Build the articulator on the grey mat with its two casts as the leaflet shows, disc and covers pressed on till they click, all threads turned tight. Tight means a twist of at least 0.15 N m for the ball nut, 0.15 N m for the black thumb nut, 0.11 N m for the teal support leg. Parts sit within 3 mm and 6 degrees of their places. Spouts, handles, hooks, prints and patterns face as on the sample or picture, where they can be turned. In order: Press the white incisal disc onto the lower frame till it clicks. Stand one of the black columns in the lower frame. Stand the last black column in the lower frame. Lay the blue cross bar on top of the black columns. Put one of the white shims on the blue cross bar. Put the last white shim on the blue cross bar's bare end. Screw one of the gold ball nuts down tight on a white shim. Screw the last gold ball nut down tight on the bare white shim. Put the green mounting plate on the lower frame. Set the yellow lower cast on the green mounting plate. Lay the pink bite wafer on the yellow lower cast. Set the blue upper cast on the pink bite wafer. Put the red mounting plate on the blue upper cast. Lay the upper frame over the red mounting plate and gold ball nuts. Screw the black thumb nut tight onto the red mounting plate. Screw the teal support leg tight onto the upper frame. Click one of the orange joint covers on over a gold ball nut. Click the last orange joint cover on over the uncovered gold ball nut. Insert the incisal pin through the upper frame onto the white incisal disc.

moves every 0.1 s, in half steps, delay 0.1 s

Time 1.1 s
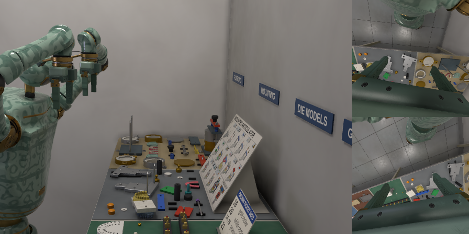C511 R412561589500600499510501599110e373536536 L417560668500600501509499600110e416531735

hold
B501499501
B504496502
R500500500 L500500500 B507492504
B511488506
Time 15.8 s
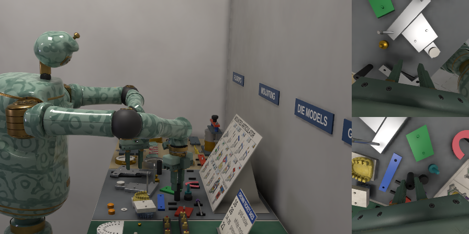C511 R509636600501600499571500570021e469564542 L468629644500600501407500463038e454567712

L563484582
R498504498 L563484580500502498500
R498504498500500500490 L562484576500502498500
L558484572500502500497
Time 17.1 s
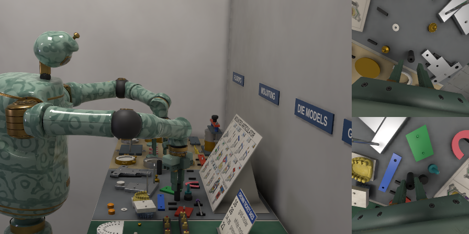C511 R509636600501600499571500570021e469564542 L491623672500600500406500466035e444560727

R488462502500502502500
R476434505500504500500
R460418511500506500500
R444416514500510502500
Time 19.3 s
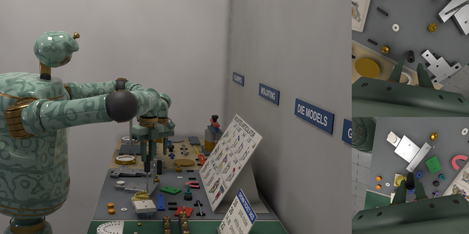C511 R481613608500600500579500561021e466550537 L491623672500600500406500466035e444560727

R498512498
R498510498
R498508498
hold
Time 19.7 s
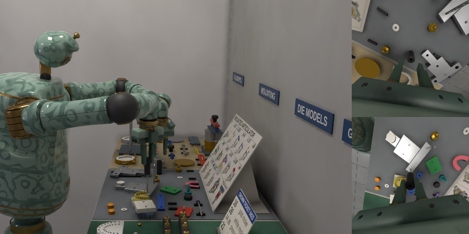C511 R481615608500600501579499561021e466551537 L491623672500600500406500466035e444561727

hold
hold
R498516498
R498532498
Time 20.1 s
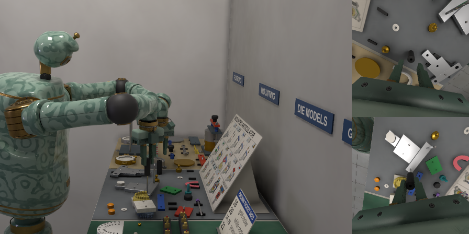C511 R481616608500600501579499561021e467552537 L491623672500600500406500466035e444560727

R500546498
R500552498
R500554498
R500550498e502538500
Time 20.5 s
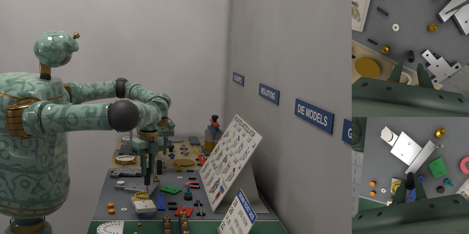C511 R481626608500600501579500561021e467557537 L491623672500600500406500466035e444561727

R502536498e502530500
R500522496500500500510
R500510496500500500509
L500498500
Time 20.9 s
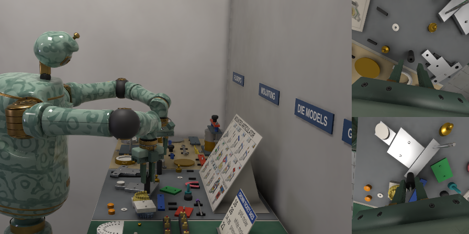C511 R481633608499600501579500561030e468563538 L491623672500600500406500466035e444561727

R500500500
hold
hold
hold
R498480500 L500514496500492500500
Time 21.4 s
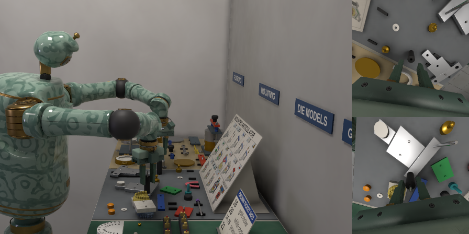C511 R482633607500600501579500561030e468563537 L491623672500600500406500466035e444561727

R498460500 L500530492500484498500
R504448496500508500500 L498540494500488498500
R516450489498520498503 L498542498
R545476471498532498500 L498534500
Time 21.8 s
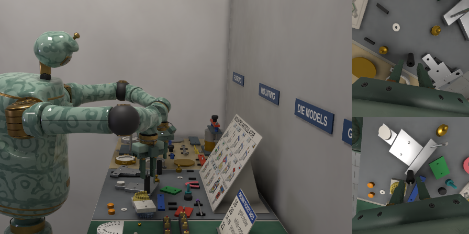C511 R482626607500600501580500559030e467559537 L491629671501600500409501459035e445564726

R573508456498538500500 L498522500500500500478
R584530447498542500500 L500510500
R582538447498544498504
R580544449496542498500
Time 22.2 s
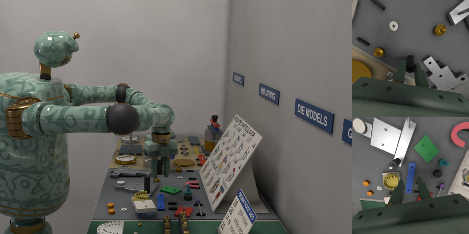C511 R496626599500600499594500535033e467559534 L491634671501600500409501458019e445567726

R574546454496540498500
R557538464498532498500
R539526475498520498500 L498500500500500500490
R518514489498510498500
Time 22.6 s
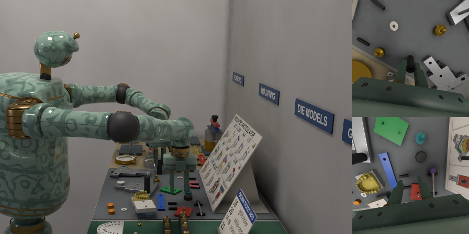C511 R511635589500600497600500507037e467565535 L491634671501600500409500459020e445567726

hold
hold
hold
L498484496
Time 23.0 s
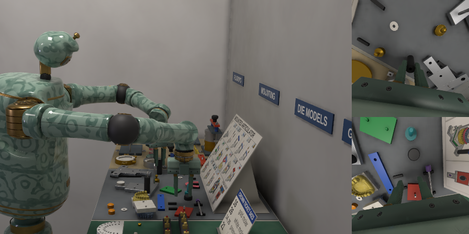C511 R513637588501600496600499502037e467566536 L491634671501600500409501459019e445567726

L498466490
L497448468500504500500
L494438448500506500500
L490432434500506500500
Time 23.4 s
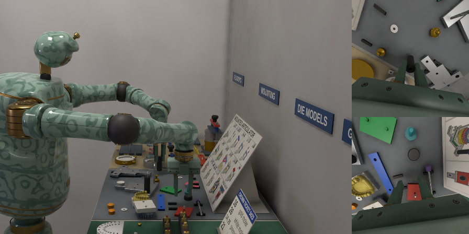C511 R513637588501600496600499503037e467566535 L491628668501600500409501460019e446564724

L490432428500506500500
L488438426500508500500
L489446422500508500500
L489462416500508500500
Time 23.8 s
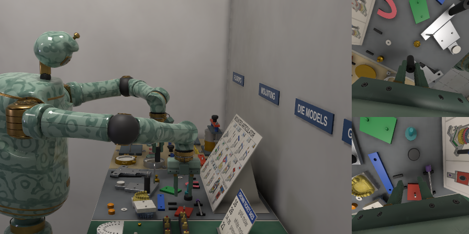C511 R513637588501600496600499503037e467566535 L488614653501600501407501464019e452556715

L489478416500506500500
L492492438500504500500
L493500460500504500500
L497502480
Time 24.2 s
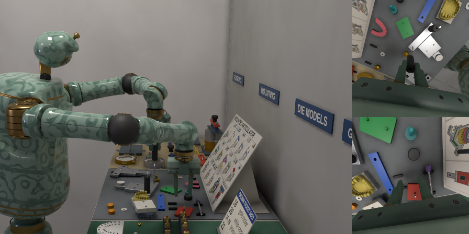C511 R513637587501600496600499503037e467566535 L486609636501600502405501469019e457552702

L498500490
hold
L498500500
hold
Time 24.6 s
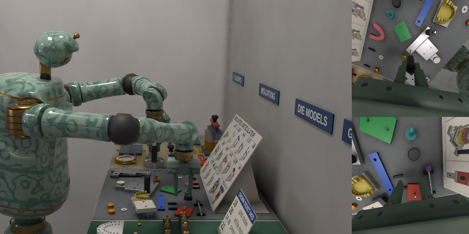C511 R513637588501600496600499503037e467566535 L486609633501600501405501470019e458553700

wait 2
L500504500
L500508500500500502500
L500510498
L500510498
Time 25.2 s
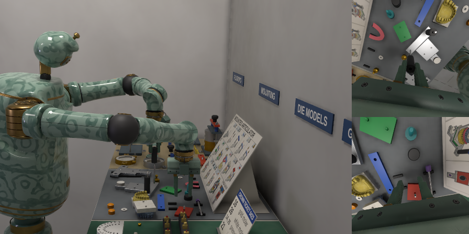C511 R513637588501600496600499503037e467566535 L486610633500600501405500470019e458553700

L500510500
L498510502
L498510502
L498510502
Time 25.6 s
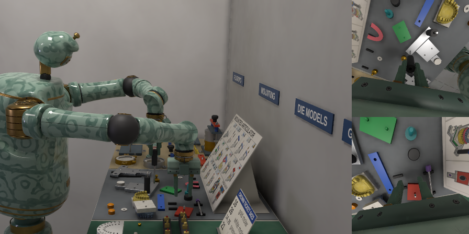C511 R513637588501600496600499503037e467566535 L486612633500600501405500470019e459555700

L498508502
L498506502
hold
hold
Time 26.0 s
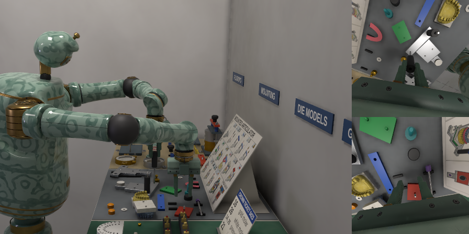C511 R513637587501600496600499503037e467566535 L486614633500600501405500470019e459556700

L498516502
L498532502
L498546502
L498554502
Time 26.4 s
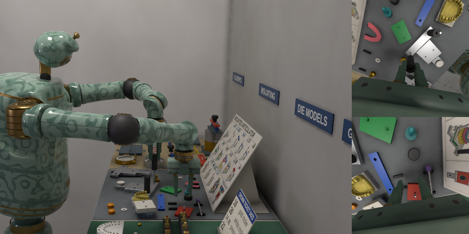C511 R513637588501600496600499503037e467566535 L487618633500600501405500470019e459558700

L498554502
L498550502
L498536502
L498522502502500500511
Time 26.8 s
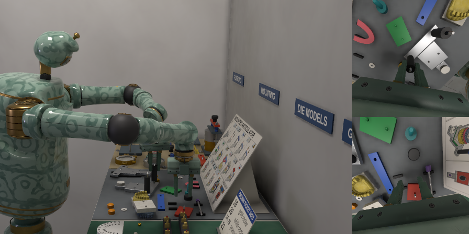C511 R513637588501600496600499503037e467566535 L487629633500600501405500470019e459565699

hold
hold
hold
hold
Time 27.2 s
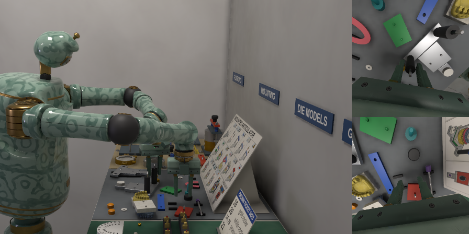C511 R514637588501600496600499503037e467566535 L487632633500600501405500470030e459566699

hold
L498482500
R496498500 L500464500e498488504
R482498505 L500450502
R462500513 L506448506
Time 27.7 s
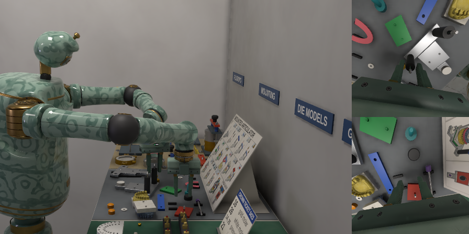C511 R513637588501600496600499503037e467566535 L487628633500600501405500470030e459565699

R439500522 L529460531
R425498528 L552476556500498500503
R435498524 L564488570
R455500517 L566496572
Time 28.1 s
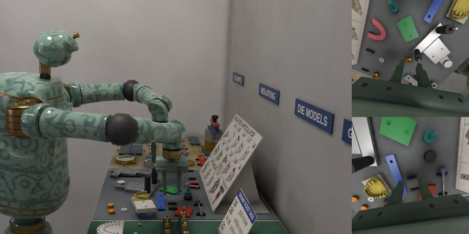C511 R502637592501600496600499503037e466566532 L493620640500600501405500469033e458560703

R478500507 L562518566500498498500
R490500502 L554544560
R496498502 L544564549
L533572539
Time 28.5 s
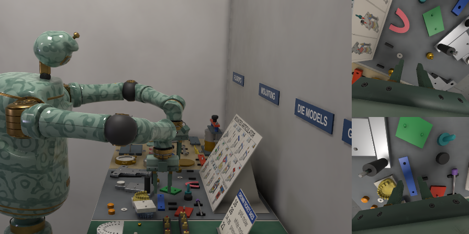C511 R495637594501600496600499503037e466566531 L506624654500600500405500468033e457561706

L521560525
L514540514500498498500
L506520506
hold
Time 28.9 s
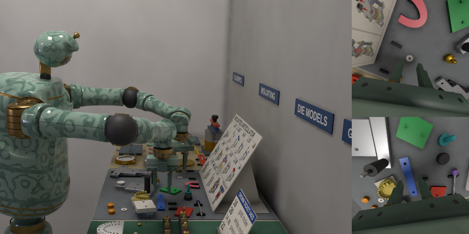C511 R495637594501600496600499503037e466566532 L512636660500600500405501468033e457569706

hold
hold
R494508510502498500497
R489518520504496500500
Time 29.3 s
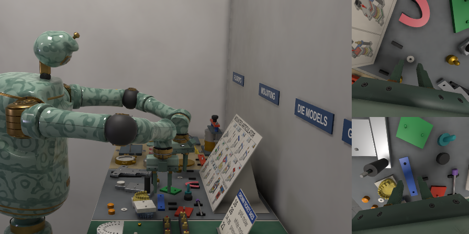C511 R495637594501600496600499503035e466566532 L512637660501600500406501467033e457569706

R491526518
R496532510
R496528504
R498518500
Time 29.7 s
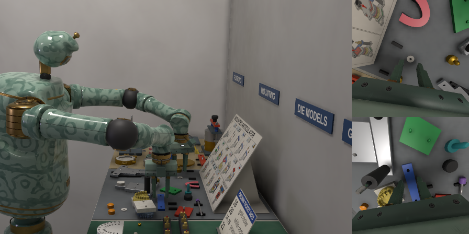C511 R494644598501600498600499504034e467569534 L512637661501600500406501467033e457569706

R498508500
hold
hold
R500498500500500500481
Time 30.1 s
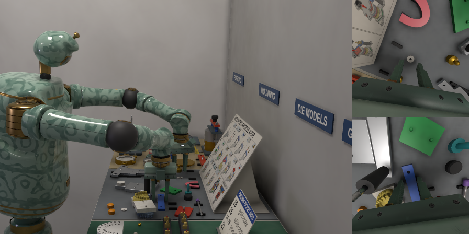C511 R494645598501600498600499504034e467571534 L512637660501600500406501467033e457569706

hold
hold
hold
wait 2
R498484500
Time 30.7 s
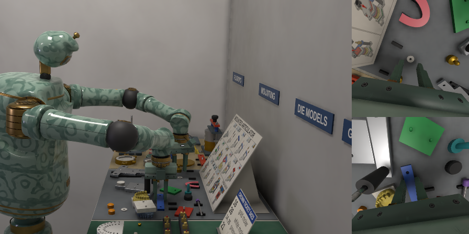C511 R494645598501600498600499504023e467571534 L512637660501600500406501467033e457569706

R498464500
R498440504500506500500
R494422514502512500500
R489416530500514500500
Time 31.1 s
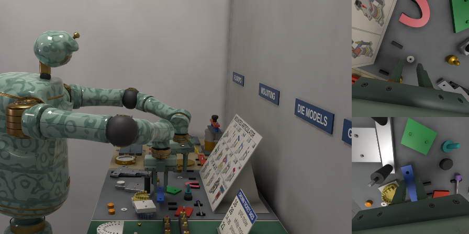C511 R493636598501600498600499501023e467567533 L512637660501600500406501467033e457569706

R484420546500514500500
R480432561500516500500e509474544
R476446571500518502500
R475472579500516500500
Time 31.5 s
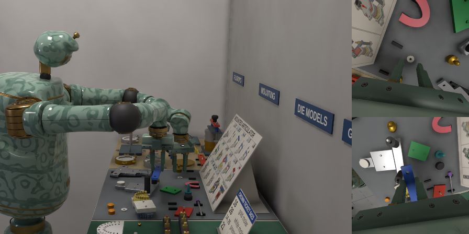C511 R490620610501600499599499489023e468559539 L512637660501600500406501467033e457569706

R475494579502514500500
R480506559502512500500
R487506538 L500498500
R493504518500502500500
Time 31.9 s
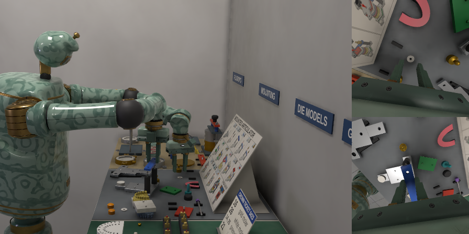C511 R486619624500600499598499479023e469558553 L512637661501600500406501467033e457569706

R498500508500502500500
hold
hold
hold
R498502500
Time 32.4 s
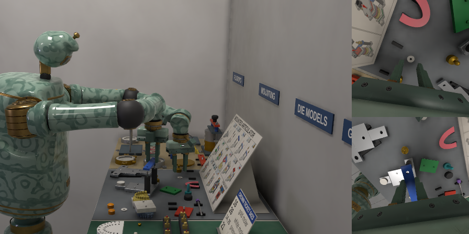C511 R485619626500600499598499478023e469559556 L513637661501600500406501467033e457569706

R500506500500502498500
R500510500
R500510500
R500510500
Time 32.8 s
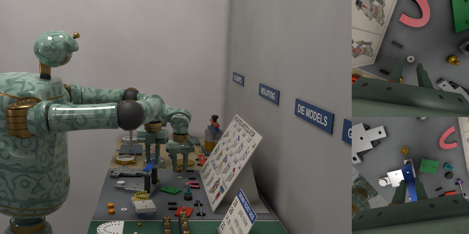C511 R485621626501600499597499478023e470560556 L513637661501600500406501467033e457569706

R500508500
R498508500
R498510500
R498510500
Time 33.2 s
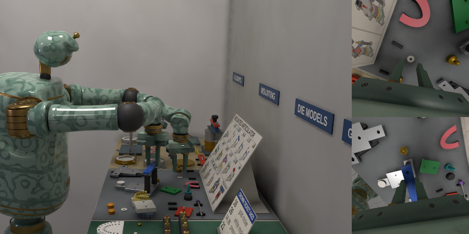C511 R485623626501600499597499478023e470561556 L513637661501600500406501467033e457569706

R500510500
R500510500
R498508500
R498508500
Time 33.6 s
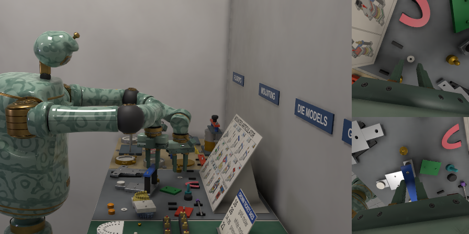C511 R486626626501600499597499478023e470563556 L513637661501600500406501467033e457569706

hold
hold
hold
R498498500500502500510
R498498500500502500509
